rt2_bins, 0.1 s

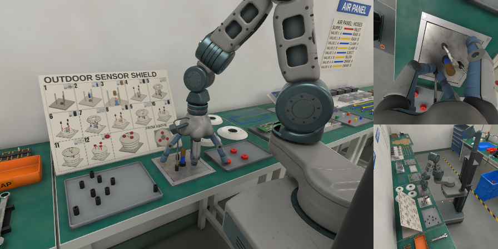R 416 144 31, 0 0 -100, 95 -31 0, 6, tips 0 -13 156, 97 0 156, 0 12 157, -100 0 155. Base. Camera -136 396 411, 85 -34 -40, -35 -94 5

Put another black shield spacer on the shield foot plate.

0 128 128 128 128 128 128 255 128 128 128 128 128 128 128 128 128 128 128 128 128 128 128
